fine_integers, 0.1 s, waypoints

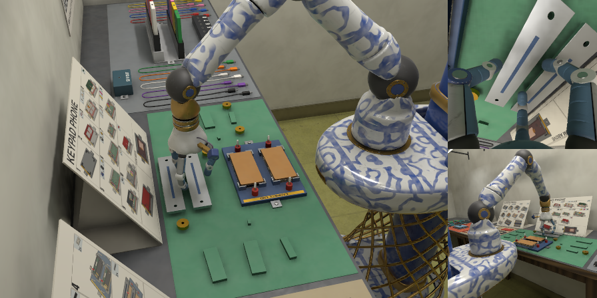R 552 -16 33, -1 0 -100, 100 -1 -1, 67, tips 0 -41 147, 35 21 146, -36 21 147. Base. Camera 662 822 768, -18 -77 -62, -97 23 -1
55227,-1629,3300,-22248,-22135,120,6656,0,-4144,14680,3549,2051,14639,-3582,2080,14675,0,0,0

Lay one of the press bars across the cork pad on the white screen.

55231,-1548,2332,-22256,-22124,127,6606,0,-4071,14623,3562,2047,14632,-3512,2034,14625,29,-24,3
